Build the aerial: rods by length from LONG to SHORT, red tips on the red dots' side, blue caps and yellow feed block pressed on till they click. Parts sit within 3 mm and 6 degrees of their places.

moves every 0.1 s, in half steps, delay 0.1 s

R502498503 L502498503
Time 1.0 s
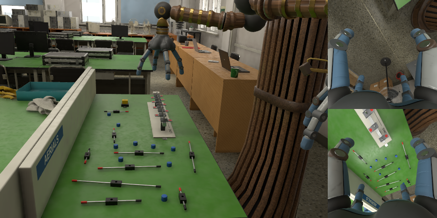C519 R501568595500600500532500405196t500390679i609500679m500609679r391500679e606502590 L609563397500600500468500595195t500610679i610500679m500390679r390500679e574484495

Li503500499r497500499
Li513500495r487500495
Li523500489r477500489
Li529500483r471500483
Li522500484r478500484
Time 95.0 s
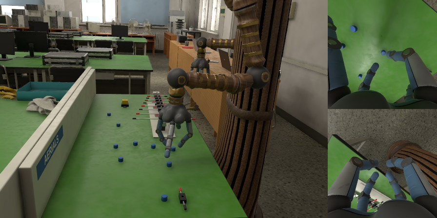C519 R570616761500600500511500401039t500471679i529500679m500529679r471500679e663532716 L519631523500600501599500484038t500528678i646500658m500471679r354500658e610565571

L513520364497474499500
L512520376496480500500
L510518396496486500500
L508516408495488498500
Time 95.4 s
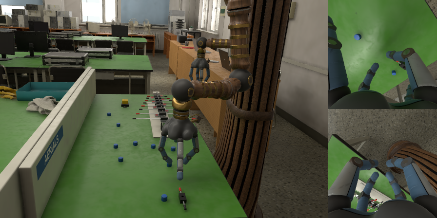C519 R570616760500600500511500401039t500471679i529500679m500529679r471500679e663532716 L523636494499600502600501503038t500528678i646500658m500471679r354500658e591570571

L507518415496490498500
L506520421
L505520424496496498500
L504524431
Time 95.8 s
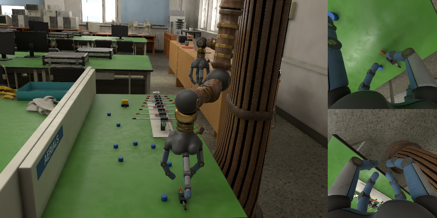C519 R570616761500600500511500401039t500471679i529500679m500529679r471500679e663532716 L525640475499600502600501509038t500528678i646500658m500471679r354500658e565570570

L502528443
L502526467e460488481
L499520489497500499500
L496510500
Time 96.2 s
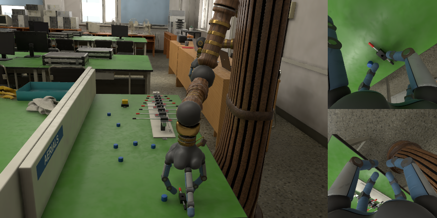C519 R570616760500600500511500401039t500471679i529500679m500529679r471500679e663532716 L526646463500600501599500511038t500528678i646500658m500471679r354500658e548566564

L498502501497500499500
hold
hold
hold
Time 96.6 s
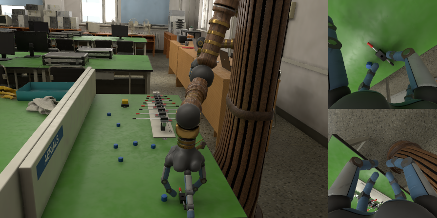C519 R570616760500600500511500401039t500471679i529500679m500529679r471500679e663532716 L526648463500600500599500511038t500528678i646500658m500471679r354500658e548566564

hold
L499500503
hold
L499498503
hold
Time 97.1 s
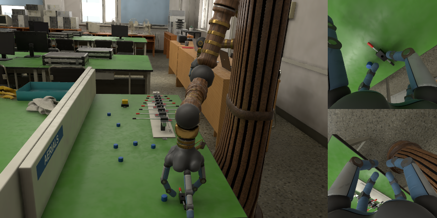C519 R570616760500600500511500401039t500471679i529500679m500529679r471500679e663532716 L526648463500600500599500511038t500528678i646500658m500471679r354500658e548566564

hold
L505516504500498500500t500499500m500502500
L507530508t500493500m500508500
L504524507t500489501m500512500
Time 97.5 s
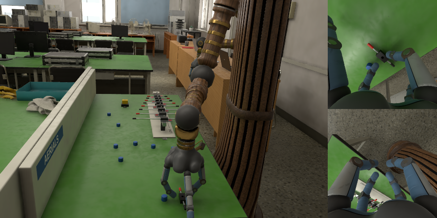C519 R570616760500600500511500401039t500471679i529500679m500529679r471500679e663532716 L526650464500600500599500512036t500528678i646500658m500472679r354500658e549566564

L501510502t500496499m500506497r501500500
Lt500483491i497500502m500526485r504500504
Lt500496498i500500499m500505498r499500500
Lt500481490i498500501m500524486r504500503
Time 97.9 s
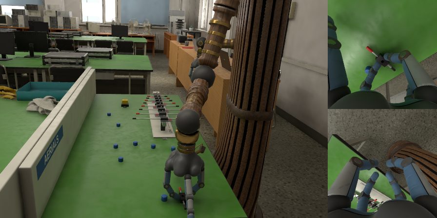C519 R570616760500600500511500401039t500471679i529500679m500529679r471500679e663532716 L526653464500600500599500512017t500519677i645500659m500482676r355500658e550566564

L501498502t500467477i493500505m500543466r505500504
L499488503t500461468m500552450r508500506
L498476508t500462469i492500506r508500506
L492468530i492500505r508500506
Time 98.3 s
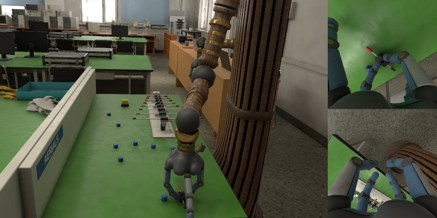C519 R570616760500600500511500401039t500471679i529500679m500529679r471500679e663532716 L526652464500600500599500512014t500517677i638500663m500483677r361500663e550566564

L487466554t500463470i492500505r508500505
L480468571i492500505r508500505
L478472579i494500504r508500505
L478476584i494500504r508500505
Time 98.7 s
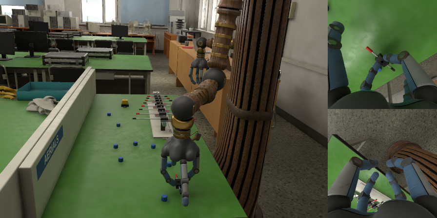C519 R570616760500600500511500401039t500471679i529500679m500529679r471500679e663532716 L522644477500600499599500512014t500516677i628500670m500482677r372500671e563570570

L478478591i494500504r509500505
L475478597i494500504
L471478611i493500504r505500502
L469478623i494500503r504500501
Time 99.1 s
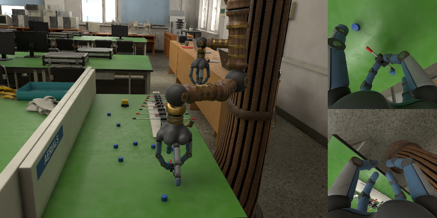C519 R570616760500600500511500401039t500471679i529500679m500529679r471500679e663532716 L518639494501600499599500512014t500516677i622500674m500482677r381500676e589570570

L470478630
L470478630
L470480630
L471482631
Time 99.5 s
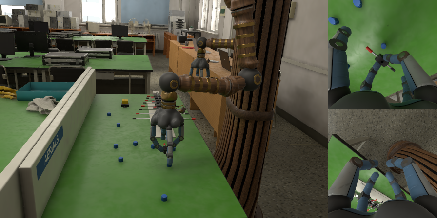C519 R570616761500600500511500401039t500471679i529500679m500529679r471500679e663532716 L510634524500600498599500512014t500516677i616500677m500482677r385500677e603567570

L473482630503502501500e516496496
L473482630503504501500e508498493
L474482632504510500500
L477482630503518498500
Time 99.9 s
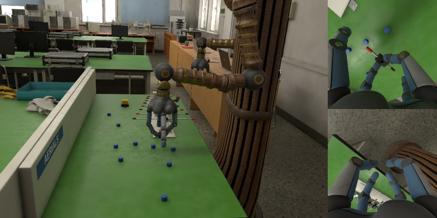C519 R570616761500600500511500401039t500471679i529500679m500529679r471500679e663532716 L505630553500600499600500510014t500516677i616500677m500482677r385500677e607566569

L478484632502526499500
L478484632502532499500
L480484631503536501500
L482484630503538501500
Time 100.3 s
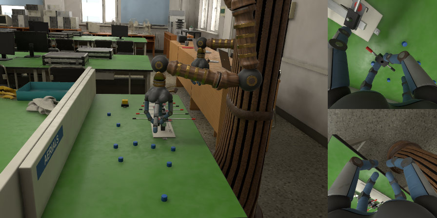C519 R570616761500600500511500401039t500471679i529500679m500529679r471500679e663532716 L500626581500600499599500489014t500516677i616500677m500482677r385500677e603567569

L484486631502540499500
L484486631502540499500
L484486631503538501500
L486486630502538499500
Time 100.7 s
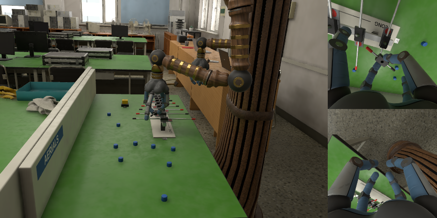C519 R570616761500600500511500401039t500471679i529500679m500529679r471500679e663532716 L497623610500600499592500460014t500516677i616500677m500482677r385500677e593569571

L491486629502540499500
L491488629503540501500
L493488630503540501500
L493488630502540499500
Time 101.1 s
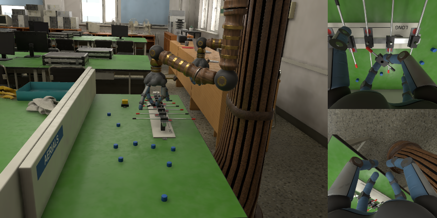C519 R570616761500600500511500401039t500471679i529500679m500529679r471500679e663532716 L494620639500600499576500435014t500516677i616500677m500482677r385500677e579571579

L495488629502538499500
L495490629503538501500
L497492628503540501500
L498492630502540499500
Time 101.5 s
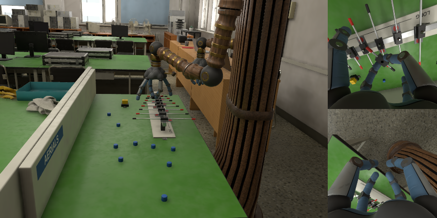C519 R570616761500600500511500401039t500471679i529500679m500529679r471500679e663532716 L493618669500600499553499415014t500516677i616500677m500482677r385500677e564570592

L500492631502538499500
L500492631504538500500e447468581
L504496629504534500500
L506498628503528501500
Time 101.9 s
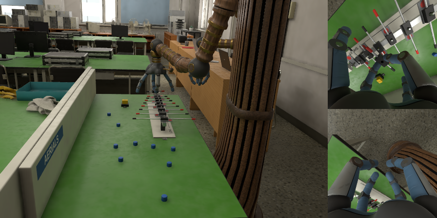C519 R570616761500600500511500401039t500471679i529500679m500529679r471500679e663532716 L493617694500600498529498404014t500516677i616500677m500482677r385500677e550564609

L505502619503520501500
L505504605504514500500
L505510582504508500500
L504516560
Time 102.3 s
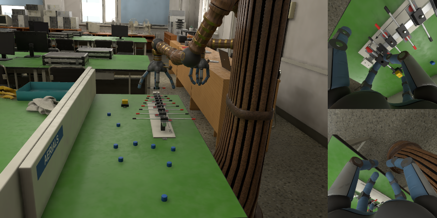C519 R570616761500600500511500401039t500471679i529500679m500529679r471500679e663532716 L494618723500600498512498401014t500516677i616500677m500482677r385500677e540553628

L504520535
L502518512
L502512499
L502506495
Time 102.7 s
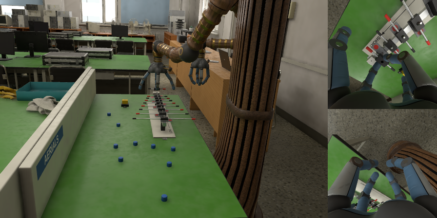C519 R570616761500600500511500401039t500471679i529500679m500529679r471500679e663532716 L495622730500600499512499401014t500516677i616500677m500482677r385500677e538548636

L501502497
hold
hold
hold
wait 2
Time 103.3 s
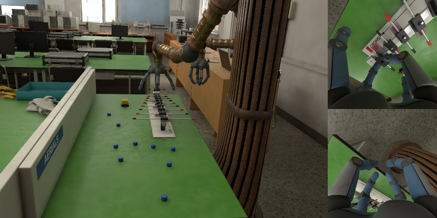C519 R570616761500600500511500401039t500471679i529500679m500529679r471500679e663532716 L495623730500600500512500401014t500516677i616500677m500482677r385500677e538549635

L502498496
L504498495
L504498495
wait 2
L502504496
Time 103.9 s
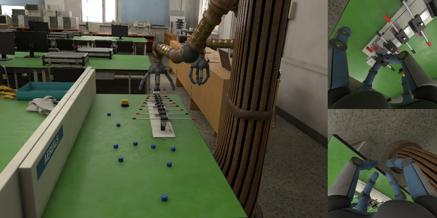C519 R570616761500600500511500401039t500471679i529500679m500529679r471500679e663532716 L495623729500600500512500401014t500516677i616500677m500482677r385500677e539549635

L502510496500502500500
L502512496
L503510498
L503508498
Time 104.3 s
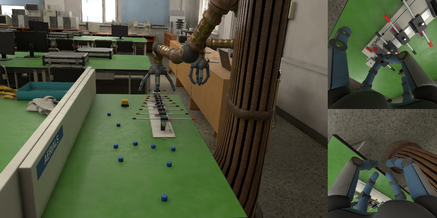C519 R570616761500600500511500401039t500471679i529500679m500529679r471500679e663532716 L495625729500600500511500401014t500516677i616500677m500482677r385500677e539549635

L501508497
hold
hold
hold
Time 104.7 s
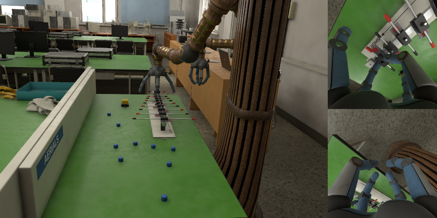C519 R570616761500600500511500401039t500471679i529500679m500529679r471500679e663532716 L495627729500600500511500401014t500516677i616500677m500482677r385500677e539549635

L502510496t500480487m500531479
L502520496t500501500m500501500
L502518496m500499500
L503512498t500501500
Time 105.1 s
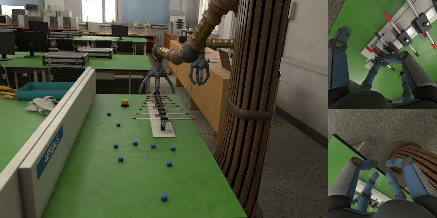C519 R570616761500600500511500401039t500471679i529500679m500529679r471500679e663532716 L495629729500600500511500401016t500517677i616500677m500481678r385500677e539549635

L502506499t500501499m500500499
L501498502t500503499i502500499m500499499r498500499
L502486499t500507501i513500493m500495500r487500493
L502474499t500508502i517500491m500494501r483500491
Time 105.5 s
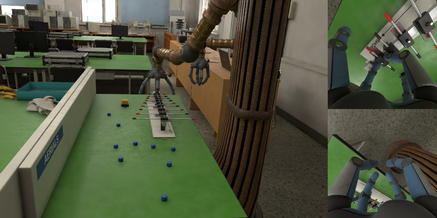C519 R570616761500600500511500401039t500471679i529500679m500529679r471500679e663532716 L495631730500600500511500401021t500520677i617500677m500479678r384500676e539548636

L502464499t500505502i517500490r479500487
L502460499i516500489r486500491
L501470497i512500490r490500493
L501484497i508500493r493500495
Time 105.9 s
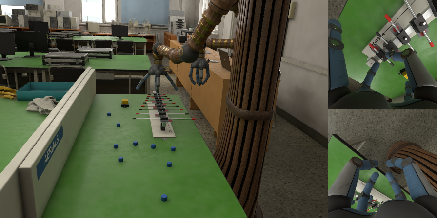C519 R570616761500600500511500401039t500471679i529500679m500529679r471500679e663532716 L495625730500600500511500401033t500527679i635500667m500474679r365500666e539549635

Li504500496r494500495
hold
hold
Lt500504502i503500498m500496502r501500501
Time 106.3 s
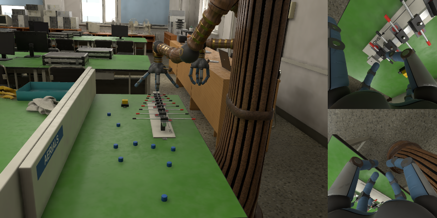C519 R570616761500600500511500401039t500471679i529500679m500529679r471500679e663532716 L495623730500600500511500401034t500527679i641500662m500473679r355500659e538549635

Lt500524507i494500504m500476507r510500508
Lt500551507i481500512m500447507r522500515
Lt500569499i472500516m500430500r530500518
Lt500555493i475500512m500442493r526500513
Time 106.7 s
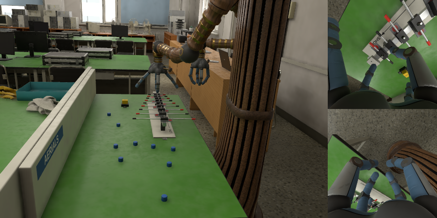C519 R570616761500600500511500401039t500471679i529500679m500529679r471500679e663532716 L495623730500600500511500401065t500543685i638500664m500459684r360500663e538549635

Lt500533492m500466492
hold
Lr502500501
Lt500500499
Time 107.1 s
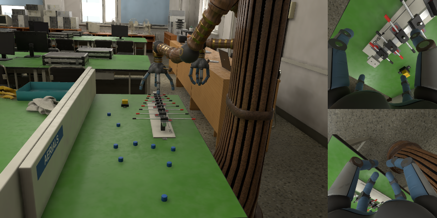C519 R570616761500600500511500401039t500471679i529500679m500529679r471500679e663532716 L495623730500600500511500401195t500611679i610500678m500392680r390500679e538549635

Lt500498500
L503492498t500491500i493500500m500505499r506500500
L502480496t500487500i488500500m500511499r511500500
L503474485t500489500i488500500m500511500r511500500
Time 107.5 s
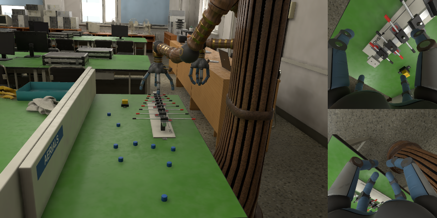C519 R570616761500600500511500401039t500471679i529500679m500529679r471500679e663532716 L495622730500600500511500401195t500610679i609500678m500391679r391500679e538549635

L505474460t500492500i488500500m500511500r511500500
L506478430500498500500t500495500i488500500m500512500r511500500
L507482399t500495500i488500500m500511500r511500500
L509490378500496500500t500494500i488500500m500511500r511500500
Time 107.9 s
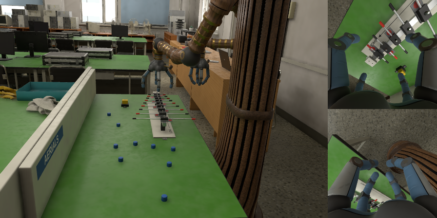C519 R570616761500600500511500401039t500471679i529500679m500529679r471500679e663532716 L495617722500600500511500401167t500594679i591500679m500408679r408500679e541554628

L510496368498494501500t500493500i487500500m500512500r511500500
L511500365497492499500t500492500i487500500m500512500r511500500
L511502365497490499500t500491500i488500500m500512500r511500500
L511504365497488499500t500491500i488500500m500512500r511500500
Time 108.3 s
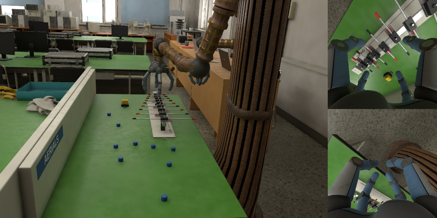C519 R570616761500600500511500401039t500471679i529500679m500529679r471500679e663532716 L497615694500600501515501401144t500586679i575500679m500422679r421500679e552565607

L511506365497486499500t500491500i488500500m500512500r511500500
L510508363497486499500t500491500i488500500m500512500r512500500
L510508363497486499500t500491500i488500500m500512500r512500500
L510508363497486499500t500489500i488500500m500512500r512500500
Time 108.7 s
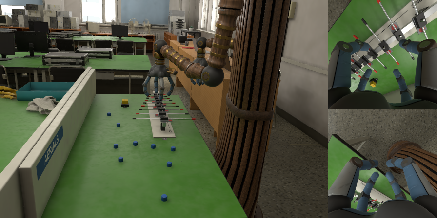C519 R570616761500600500511500401039t500471679i529500679m500529679r471500679e663532716 L499616666500600501525501403118t500574679i561500679m500437679r435500679e567570590

L510510363497486499500t500488500i488500500m500512500r513500500
L510510363498486501500t500488500i488500500m500512500r513500500
L510510363498486501500t500488500i488500500m500512500r513500500e568494450
L509512366497486499500t500487500i488500500m500513500r513500500
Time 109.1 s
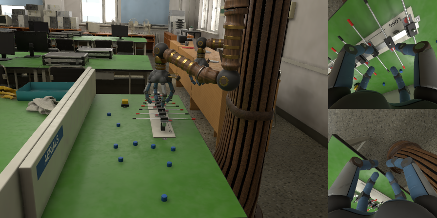C519 R570616761500600500511500401039t500471679i529500679m500529679r471500679e663532716 L501618636500600501535501406088t500559679i546500679m500451679r450500679e584571577

L509512366497486499500t500487500i488500500m500513500r513500500
L508512364498486501500t500487500i495500500m500512500r513500500
L508514364498486501500t500487500i494500500m500506500r507500500
L509514366497484499500t500487500m500504500r505500499
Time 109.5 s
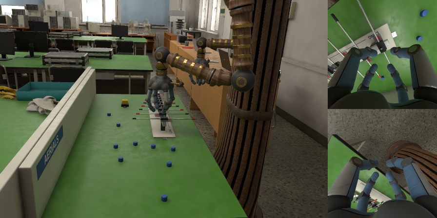C519 R570616761500600500511500401039t500471679i529500679m500529679r471500679e663532716 L502620611500600501543501410060t500545679i534500679m500465679r464500680e598568569

L509514366497484499500t500490495i483500493m500517492r517500492
L507514367500486500500t500498500i498500500m500502500r501500500
L507514367498486501500t500495499i495500498m500506498r505500498
L508514369498486501500t500483493i481500489m500519489r519500489
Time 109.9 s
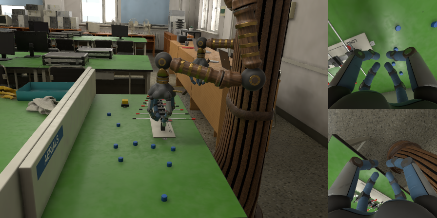C519 R570616761500600500511500401039t500471679i529500679m500529679r471500679e663532716 L504623578500600501554501416032t500530677i523500676m500478676r478500676e607566566

L508516369498486501500t500500501i505500502m500495502r495500502
L507516367497486499500
L507516367497486499500r485500507
L507518370498486501500
